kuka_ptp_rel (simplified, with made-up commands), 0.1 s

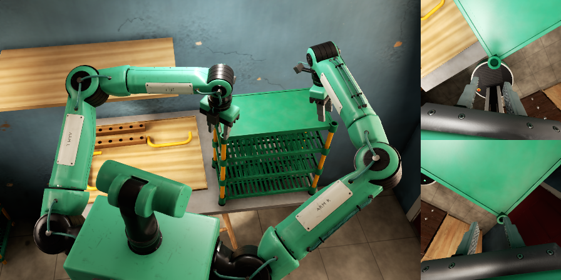R joints 131 43 -119 76 107 -108 -42, 626 -408 456, -9 -24 -97, 92 -38 1, 44. L joints 122 6 -90 88 -60 94 -118, 480 -90 448, 2 1 -100, -37 -93 -2, 44. Torso joints 650. Base. Camera -345 -249 1363, 64 15 -75, 22 -98 0

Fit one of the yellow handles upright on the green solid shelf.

R: PTP_REL {A1 -0.07, A2 -0.40, A3 0.30, A4 0.08, A5 0.26, A6 -0.12, A7 0.56}
L: PTP_REL {A1 0.13, A2 -0.10, A3 0.10, A4 -0.30, A5 0.11, A6 0.20, A7 -0.11}
